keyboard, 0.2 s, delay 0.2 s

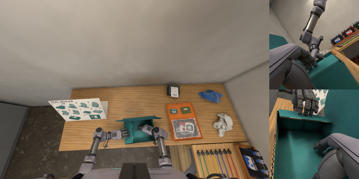R 83 975 -72, -24 94 -22, -83 -8 56, 96, tips 15 -14 122, 26 105 125, 5 106 125, -16 106 122, -40 102 103. L -79 918 -94, 68 74 3, -73 67 -10, 55, tips 16 -11 124, 23 -80 125, 5 -81 125, -14 -81 122, -35 -81 109. Base. Head 0 69. Camera 1793, 0 93 36, 100 0 0

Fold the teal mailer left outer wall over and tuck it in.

R> x7 ring 0 1 0 L> a2 f3 k1 j5 x2 thumb 0 -1 0
